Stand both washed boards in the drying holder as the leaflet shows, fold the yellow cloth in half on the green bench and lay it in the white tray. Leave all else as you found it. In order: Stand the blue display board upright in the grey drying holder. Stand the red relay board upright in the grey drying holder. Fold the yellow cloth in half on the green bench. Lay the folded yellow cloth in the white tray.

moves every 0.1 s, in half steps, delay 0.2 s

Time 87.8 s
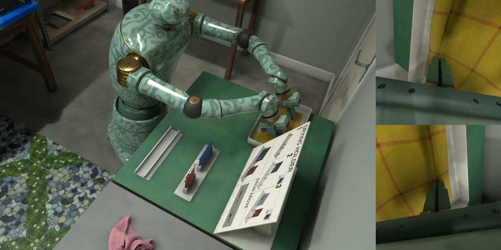C549 R615758454551582473572442462003e515714457 L635758488551582473428558539003e579707570

R504502498 L504504498
R509502495 L508504496
R513502493 L511504496
R517502491 L513504493
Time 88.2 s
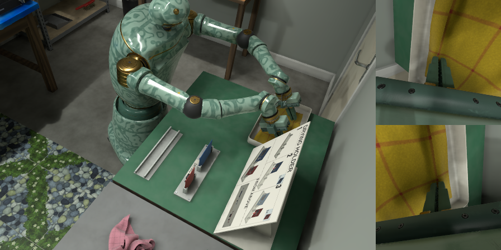C549 R615758454551582473572442462003e515714458 L635758488551582473428558539003e579707570

R519502489 L513504493
R516502492 L512504494
R512502494 L508504496
L505504496
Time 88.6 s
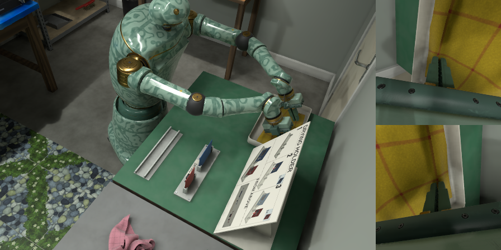C549 R618758452551582473572442462003e518713462 L638758487551582473428557539003e577708566

hold
hold
hold
R500494500 L500494500
